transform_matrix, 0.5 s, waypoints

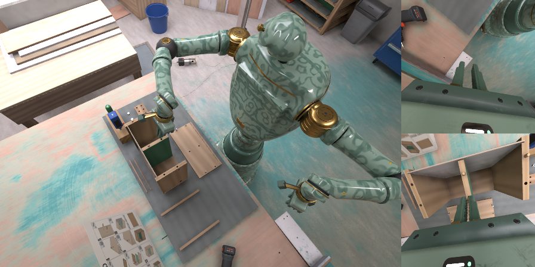R 532 -116 327, 26 -1 -97, -1 -100 0, 6. L 250 407 321, 0 0 -100, -91 -41 0, 18. Base. Camera 651 315 1183, -28 -35 -89, -83 56 4
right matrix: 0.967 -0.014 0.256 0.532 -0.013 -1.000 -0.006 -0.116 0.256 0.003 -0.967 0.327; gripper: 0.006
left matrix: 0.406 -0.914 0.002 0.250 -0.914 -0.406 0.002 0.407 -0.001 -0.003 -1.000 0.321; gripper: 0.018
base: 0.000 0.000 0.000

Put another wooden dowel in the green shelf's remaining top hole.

right matrix: 0.966 -0.023 0.256 0.530 -0.021 -1.000 -0.009 -0.117 0.256 0.003 -0.967 0.311; gripper: 0.000
left matrix: 0.406 -0.914 0.002 0.250 -0.914 -0.406 0.002 0.407 -0.001 -0.002 -1.000 0.321
